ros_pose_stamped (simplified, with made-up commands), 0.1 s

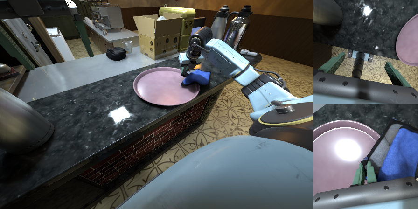R 474 -516 1087, 40 -18 -90, -38 -93 2, 8. L 422 -11 1298, 0 0 -100, 0 -100 0, 110. Camera 87 -47 1396, 58 -40 -71, -57 -82 0
right_pose: {position: {x: 0.4740, y: -0.5158, z: 1.0870}, orientation: {x: 0.957, y: -0.185, z: 0.218, w: 0.053}}
right_gripper: {position: 0.0078}
left_pose: {position: {x: 0.4217, y: -0.0112, z: 1.2984}, orientation: {x: 1.000, y: 0.000, z: 0.000, w: 0.000}}
left_gripper: {position: 0.1100}

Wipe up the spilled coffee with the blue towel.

right_pose: {position: {x: 0.4741, y: -0.5157, z: 1.0871}, orientation: {x: 0.957, y: -0.182, z: 0.219, w: 0.053}}
right_gripper: {position: 0.0061}
left_pose: {position: {x: 0.4216, y: -0.0108, z: 1.2984}, orientation: {x: 1.000, y: 0.000, z: 0.000, w: 0.000}}
